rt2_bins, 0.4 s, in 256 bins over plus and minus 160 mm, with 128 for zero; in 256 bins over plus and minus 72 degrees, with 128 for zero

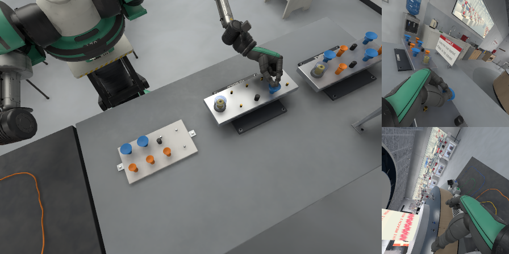R 420 -488 493, 95 -30 10, -26 -91 -32, 96, tips 15 -12 123, 21 106 124, 4 106 125, -13 107 122, -28 104 102. L 610 448 100, 81 -33 -48, -40 -92 -4, 0, tips 21 -42 124, 19 -51 125, 7 -44 67, -10 -40 60, -21 -40 54. Base. Camera 850 22 665, -41 17 -90, 53 85 -8

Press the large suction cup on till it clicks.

0 128 128 128 128 128 128 0 128 128 128 128 128 128 128 128 128 128 128 128 128 128 128 124 122 165 128 129 128 255 127 139 131 127 117 132 128 129 129 128 128 129 128 128 129 128 128 128
